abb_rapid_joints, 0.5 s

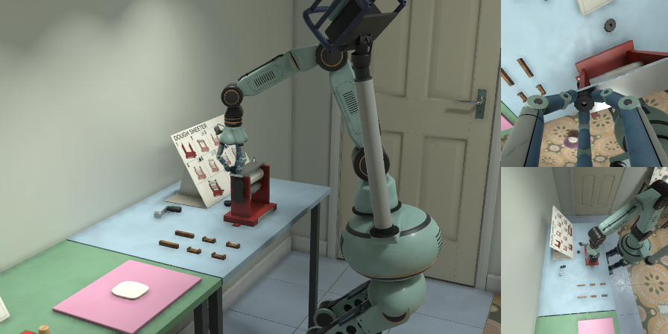R joints -13 6 103 -3 61 166, 410 96 199, -1 0 -100, -88 -48 0, 24, tips 0 -20 146, 17 10 146, -18 10 146. Torso joints 191. Base. Camera -283 1997 835, 30 -91 -30, -95 -31 -1
MoveAbsJ [-13.3,5.6,103.3,-2.6,61.1,166.0], vmax, fine, tool0;
g_MoveTo 24.2;
Set_thumb [0.0,-20.3,145.8];
Set_index [16.9,10.0,145.7];
Set_middle [-17.9,9.9,145.8];
Set_torso [191.2];
Set_base [0.0,0.0,0.0];

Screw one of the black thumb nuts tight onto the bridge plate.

MoveAbsJ [-13.4,5.6,103.1,-2.6,61.4,119.7], vmax, fine, tool0;
g_MoveTo 34.4;
Set_thumb [0.0,-25.1,146.2];
Set_index [20.8,12.1,146.0];
Set_middle [-22.2,12.4,146.0];
Set_base [0.1,0.2,0.0];
